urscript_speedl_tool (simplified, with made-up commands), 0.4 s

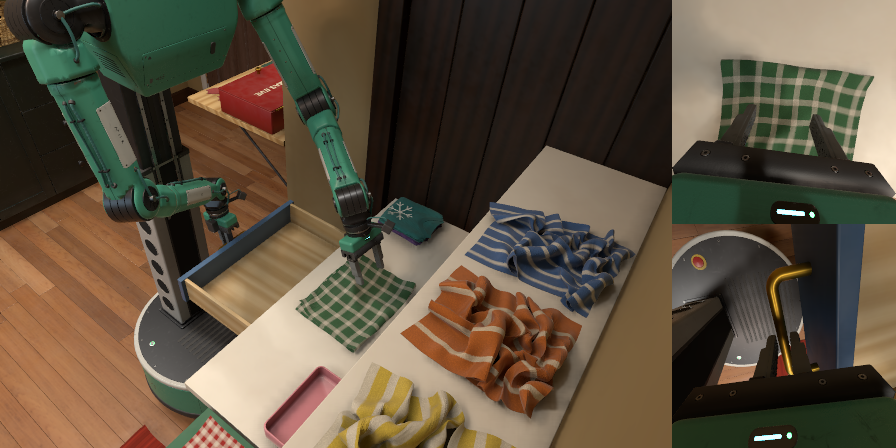R -320 1112 1168, 16 98 -12, 77 -20 -61, 17. L 112 932 886, 27 93 -25, -69 1 -73, 70. Base. Camera 1812, 2 66 75, 100 -3 0

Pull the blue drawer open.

right: speedl(in_tool([0.001, -0.004, -0.001, 0.02, 0.00, 0.02]), a=5)
right: rq_move(217)
left: speedl(in_tool([-0.001, 0.000, -0.001, 0.00, 0.00, 0.00]), a=5)
left: rq_move(92)
set_base([0.000, 0.000, 0.000])
